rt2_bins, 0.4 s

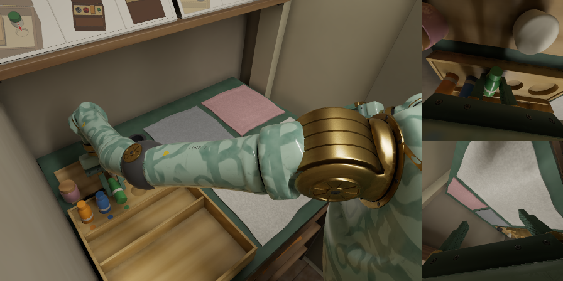R 433 64 970, 34 63 -70, -83 -15 -54, 110. L 230 679 844, -31 -28 -91, 67 -75 0, 28. Base. Camera -212 377 1495, 72 6 -69, 12 -99 4

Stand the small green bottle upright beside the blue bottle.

0 128 128 128 128 128 128 0 130 130 154 169 112 150 210 128 128 128
